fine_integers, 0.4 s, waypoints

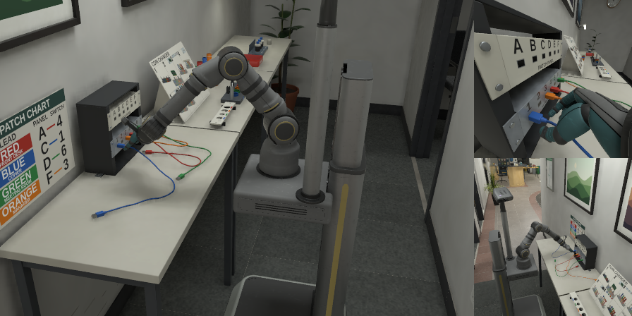R 581 41 99, 71 1 -71, 1 -100 0, 12, tips 12 22 104, 13 57 105, 5 37 59. Base. Camera -102 1437 797, 19 -88 -44, -98 -22 2
58141,4073,9922,-28967,-84,-12032,1245,1236,2186,10435,1276,5664,10521,540,3718,5947,0,0,0

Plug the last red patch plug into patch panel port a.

56652,4045,11233,-28968,-80,-12031,1495,1235,2000,10475,1276,5863,10520,543,3698,6244,4,-1,0
